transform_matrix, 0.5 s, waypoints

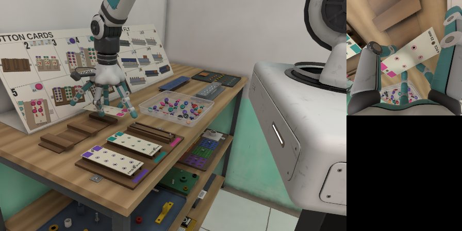R 554 -331 56, 1 0 -100, -14 -99 0, 63, tips 0 -39 147, 106 -34 134, 23 32 146, -23 32 146, -109 -36 132. Base. Camera 264 410 393, 9 -91 -41, -99 -13 8
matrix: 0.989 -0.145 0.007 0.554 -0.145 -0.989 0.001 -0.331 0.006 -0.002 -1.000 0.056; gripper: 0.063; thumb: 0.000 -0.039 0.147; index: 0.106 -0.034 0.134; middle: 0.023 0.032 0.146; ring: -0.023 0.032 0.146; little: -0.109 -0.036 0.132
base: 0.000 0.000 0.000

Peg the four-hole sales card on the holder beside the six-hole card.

matrix: 0.908 0.420 0.006 0.517 0.420 -0.908 0.005 -0.317 0.008 -0.002 -1.000 0.059; gripper: 0.048; thumb: 0.000 -0.037 0.146; index: 0.107 -0.035 0.134; middle: 0.022 0.030 0.146; ring: -0.022 0.030 0.146; little: -0.110 -0.036 0.132
